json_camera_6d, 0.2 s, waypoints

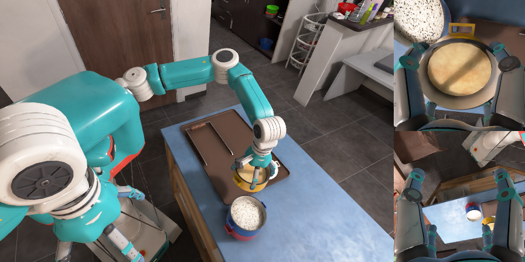R -147 162 348, -2 67 74, 59 -59 55, 126, tips 0 -73 123, 72 0 123, 0 72 123, -72 0 123. L 195 140 752, -3 68 74, -98 -14 10, 117, tips 0 65 124, 64 0 123, 0 -66 123, -66 0 123. Base. Camera 1632, 2 -67 -74
{"right": {"position": [-0.147, 0.162, 0.348], "rotation": [-0.806, -0.450, 0.384, 0.591, -0.592, 0.548], "gripper": 0.126, "thumb": [0.000, -0.073, 0.123], "index": [0.072, 0.000, 0.123], "middle": [0.000, 0.072, 0.123], "ring": [-0.072, 0.000, 0.123]}, "left": {"position": [0.195, 0.140, 0.752], "rotation": [-0.172, 0.722, -0.670, -0.985, -0.144, 0.098], "gripper": 0.117, "thumb": [0.000, 0.065, 0.124], "index": [0.064, 0.000, 0.123], "middle": [0.000, -0.066, 0.123], "ring": [-0.066, 0.000, 0.123]}, "base": [0.000, 0.000, 0.000]}

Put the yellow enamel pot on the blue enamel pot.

{"right": {"position": [-0.147, 0.162, 0.348], "rotation": [-0.806, -0.450, 0.384, 0.591, -0.592, 0.547], "gripper": 0.126, "thumb": [0.000, -0.073, 0.123], "index": [0.072, 0.000, 0.123], "middle": [0.000, 0.072, 0.123], "ring": [-0.072, 0.000, 0.123]}, "left": {"position": [0.187, 0.164, 0.706], "rotation": [-0.211, 0.716, -0.665, -0.977, -0.170, 0.128], "gripper": 0.103, "thumb": [0.000, 0.032, 0.126], "index": [0.011, 0.000, 0.116], "middle": [0.000, -0.013, 0.118], "ring": [-0.013, 0.000, 0.118]}, "base": [0.000, 0.000, 0.000]}
